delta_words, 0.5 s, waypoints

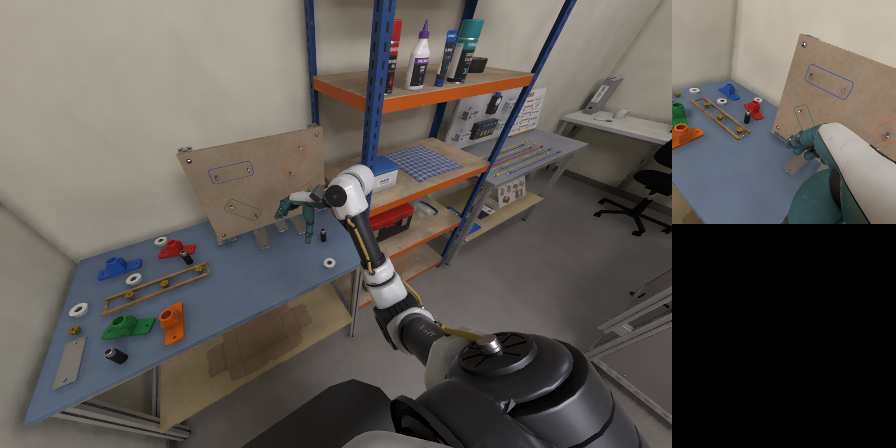R -118 418 449, -38 90 -19, -75 -19 64, 96, tips 15 -12 123, 21 106 124, 4 106 125, -13 107 121, -28 103 103. Base. Head -30 42. Camera 1544, 0 67 74, 100 0 0

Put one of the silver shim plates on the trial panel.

R left 31 down 5 near 20 tipnear 2 ccw 3 tipleft 3t500500500i500500500m500500500r501500500l500501500 B500500500
